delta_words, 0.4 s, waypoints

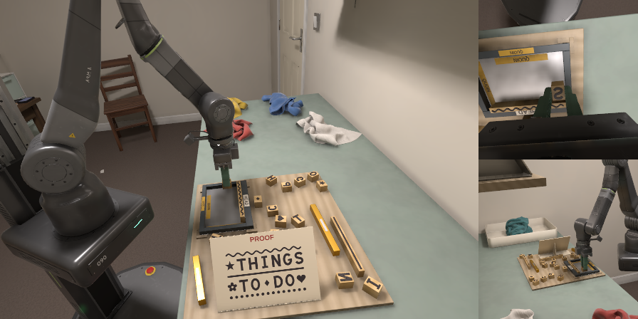R -80 464 636, 0 100 0, -7 0 100, 22. Base. Camera 519, -5 53 85, 100 9 0

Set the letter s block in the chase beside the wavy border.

R down 13 away 2 tipaway 0 open 4
